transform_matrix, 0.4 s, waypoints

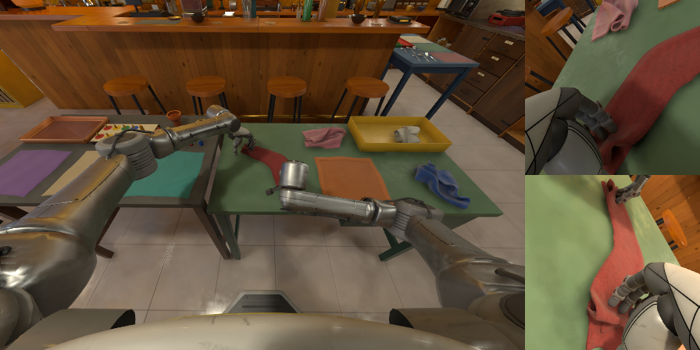R 548 -114 824, -3 -30 -95, 98 18 -9, 74, tips 11 6 134, 25 96 135, 7 96 135, -11 97 132. L 785 93 823, -6 8 -100, -61 79 10, 70, tips 12 -8 134, 25 -94 136, 7 -94 135, -12 -95 131. Base. Head 0 50. Camera 132 3 1415, 64 0 -77, 0 -100 0
right matrix: -0.196 0.980 -0.032 0.548 0.937 0.178 -0.299 -0.114 -0.288 -0.089 -0.954 0.824; gripper: 0.074; thumb: 0.011 0.006 0.134; index: 0.025 0.096 0.135; middle: 0.007 0.096 0.135; ring: -0.011 0.097 0.132
left matrix: -0.789 -0.611 -0.058 0.785 -0.614 0.785 0.080 0.093 -0.003 0.099 -0.995 0.823; gripper: 0.070; thumb: 0.012 -0.008 0.134; index: 0.025 -0.094 0.136; middle: 0.007 -0.094 0.135; ring: -0.012 -0.095 0.131
base: 0.000 0.000 0.000
head: -0.002 0.871

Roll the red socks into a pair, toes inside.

right matrix: -0.199 0.979 -0.041 0.546 0.935 0.177 -0.308 -0.115 -0.294 -0.100 -0.951 0.820; gripper: 0.073; index: 0.026 0.093 0.136; middle: 0.006 0.096 0.135; ring: -0.011 0.096 0.132
left matrix: -0.790 -0.609 -0.066 0.784 -0.613 0.785 0.089 0.094 -0.003 0.111 -0.994 0.819; gripper: 0.069; thumb: 0.011 -0.008 0.134; index: 0.025 -0.093 0.136; middle: 0.007 -0.094 0.136
base: -0.014 0.003 0.000
